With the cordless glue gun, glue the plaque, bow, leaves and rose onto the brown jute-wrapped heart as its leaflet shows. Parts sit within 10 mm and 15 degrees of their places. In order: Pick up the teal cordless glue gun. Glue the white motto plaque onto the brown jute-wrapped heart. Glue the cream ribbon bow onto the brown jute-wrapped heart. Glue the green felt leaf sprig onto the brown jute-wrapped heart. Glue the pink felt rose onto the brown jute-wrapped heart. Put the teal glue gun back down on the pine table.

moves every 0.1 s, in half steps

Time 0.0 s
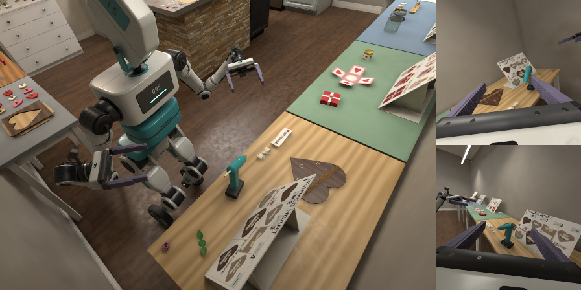C549 R425658374598507521521501402128e353718398 L520663478514508401402514487128e459713545

hold
R500496500 L500496500
R500484500e500484500 L500484500e500484500
R500468500e500466502 L500468500e500466500
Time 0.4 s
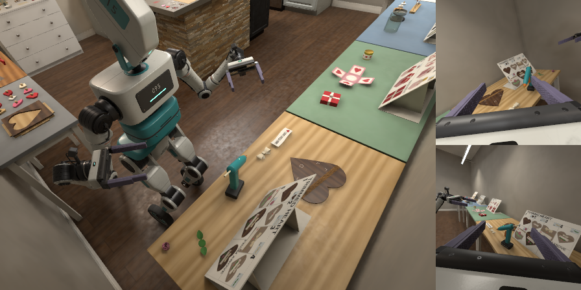C549 R425655374598507521521501402128e353716398 L521660478514508401402514487128e459711545

R500456500e500456496 L500454500e502456502
R500450500e497456490 L500450500e506456503
R500452500e497458492 L500454500e504458502
R500458500e500460498 L500458500e502460500
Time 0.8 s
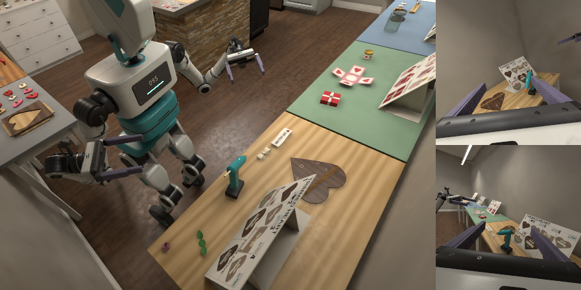C549 R425645374597507521521501402128e352707396 L521650478514508401402514487128e460702546

R500460500e502462502 L500460500e500460500
R500462500e502460502 L500462500e498460500
R500462500e500460504 L500462500e498462498
R500468500e501462512 L500468500e494464497
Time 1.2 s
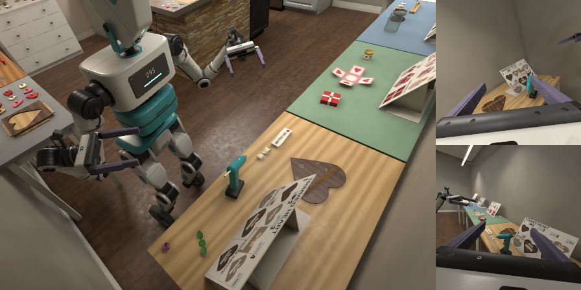C549 R425636374598507521521501402128e352698396 L520641478514508401402514487128e460693546

R500482500e504474516 L500482500e489474495
R500496500
hold
hold
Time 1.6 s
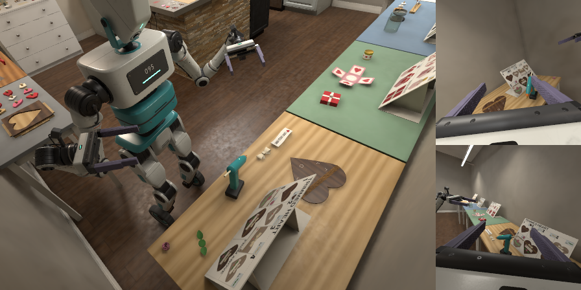C549 R425635374598507521521501402128e353694399 L521640478514508401402514487128e459689545

hold
hold
L500500500 B500500503
B500500510
B501500520
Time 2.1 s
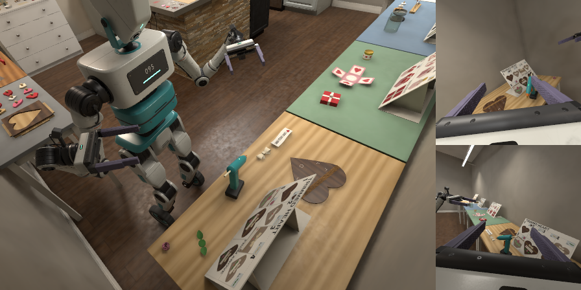C549 R426635374597507522522501403128e354694398 L520640479516508402402514486128e458689546

L500500502 B502500530
R502500500 B502500539
B502500547
B502500555
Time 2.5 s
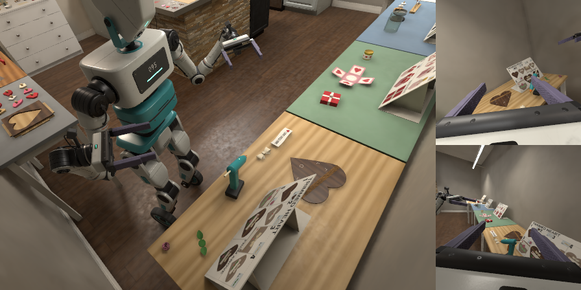C549 R439635379594507533533501406128e363694393 L520640494527508404404514474128e450689553

L500500502 B503500562
B503500567
B503500572
R500500502 B503501575
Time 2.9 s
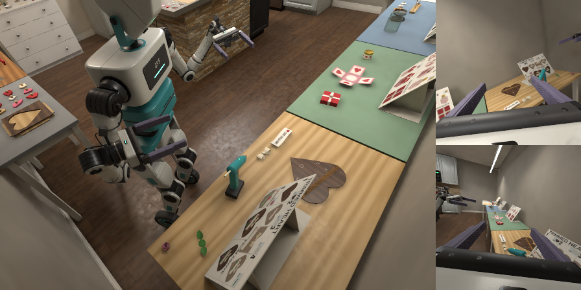C549 R458635389585507552552501415128e381694389 L514640519546508412412514455128e433689562

B503501577
B503500578
B504500578
B504500577
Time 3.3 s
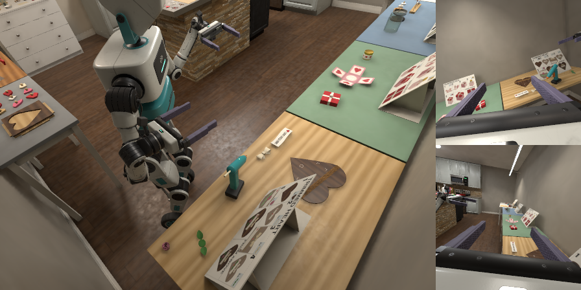C549 R477635407570507571571501430128e403694388 L500640546566508425425514435128e412689569

L500500500 B503500573
B503500569
B503500564
B502500557
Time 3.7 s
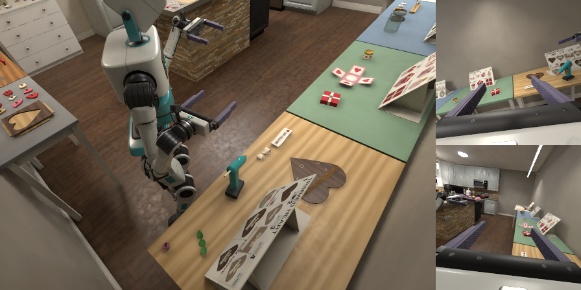C549 R491635427553507584585501447128e423694392 L483640567581508441441514421128e392689570

B502500550
B502500542
R500500498 L502500498 B502500533
B501501523
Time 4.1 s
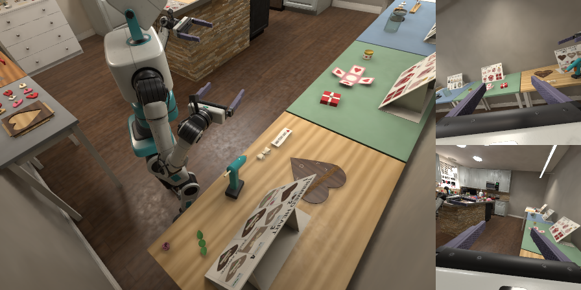C549 R497635440541507591591501458128e434694396 L470640578588508453452514413128e380689569

R500500498 L502500500 B500500514
R500500498 L502500500 B502500505
B510500500
B523500499
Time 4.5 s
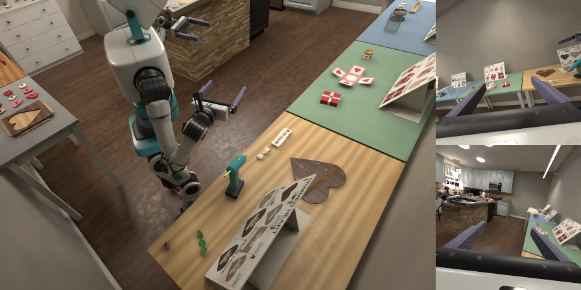C549 R499635442539507592592501461128e437694398 L469640580589507455454514412128e379689569

B537500500
B548500500
B555500500
B558500500
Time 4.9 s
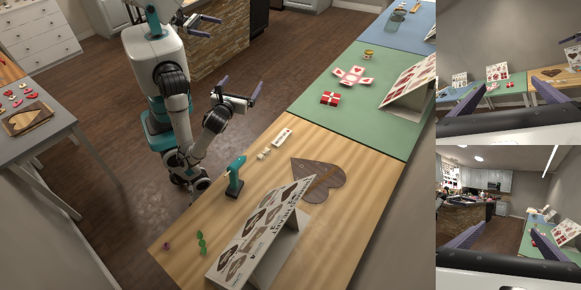C549 R517635450539507592592501460128e455694405 L488640588589508455454514412128e397689577

B557500500
B552500500
B542500500
B530500500
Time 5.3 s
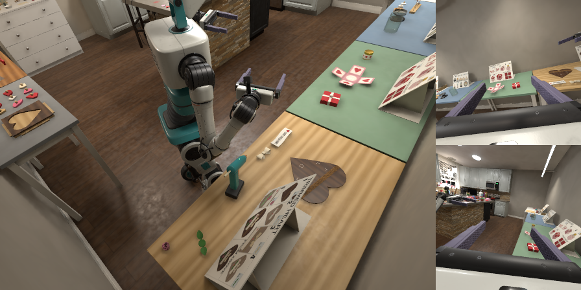C549 R539635460539507592592501461128e477694414 L510640597589508454454514412128e419689586

B517500500
B505500499
B500500494
B502500486
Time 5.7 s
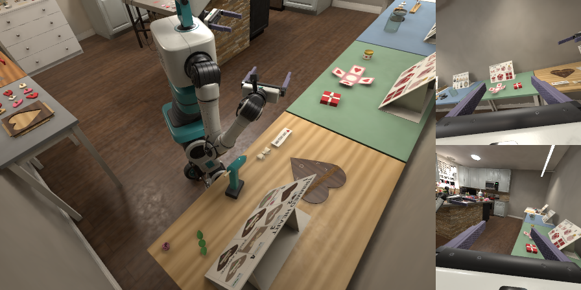C549 R542635460540507591592501460128e480694416 L514640598588507454453514413128e423689588

B506500478
R502500500 L504502500 B508500470
B510500463
B511500457
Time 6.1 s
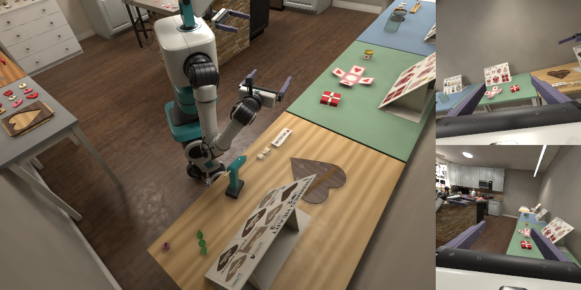C549 R542635453548507587588501452128e476694414 L526640593584508446446514417128e435689590

R502502500 L502500500 B513499450
B514499444
B515499439
B516499434
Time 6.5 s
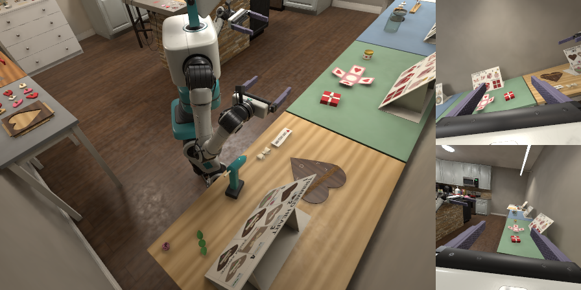C549 R540635438562507578578501438128e468694411 L548640579574508433432514428128e458689592

L502500500 B518499429
R500500498 B518499426
B519499423
B519498421
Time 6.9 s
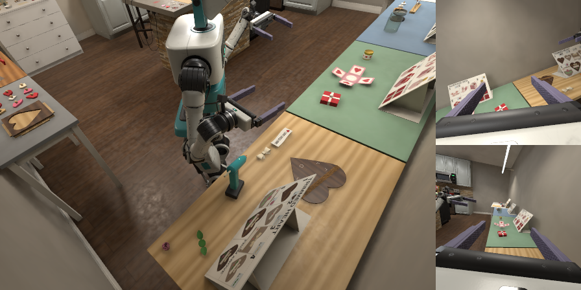C549 R533635420578507562562501422128e457694410 L573640555556508418418514445128e488689589

B520498419
B520499419
B520499419
L498500500500500500500 B520498420
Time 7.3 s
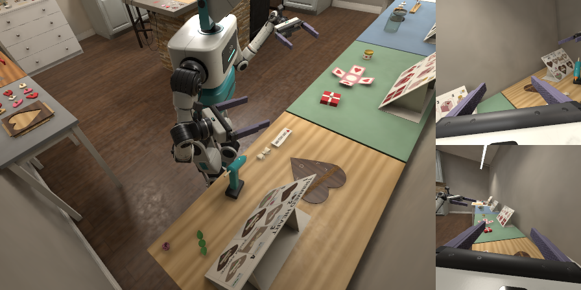C549 R521635402591507540540501408128e445694411 L594640523534508406406514467128e520689577

B519498421
B518499424
B518499427
B517499430
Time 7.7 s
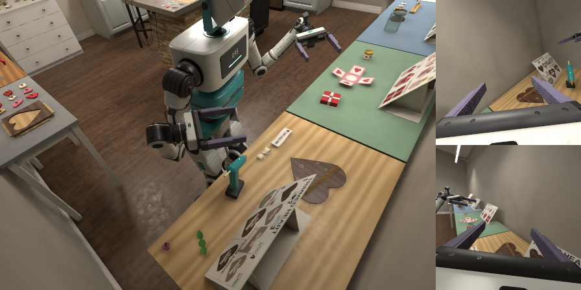C549 R505635389598507518518501402128e434694416 L604640489510508401401514491128e546689559

B516499435
B515499440
L500500502 B514499446
B512500452
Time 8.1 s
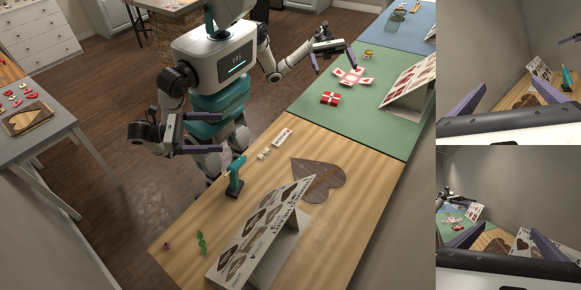C549 R491635381600507499499501400128e426694421 L607640460492508401401514509128e563689540

L500500502 B510500458
R502500502 B508500465
B507500472
L500500502 B505500480
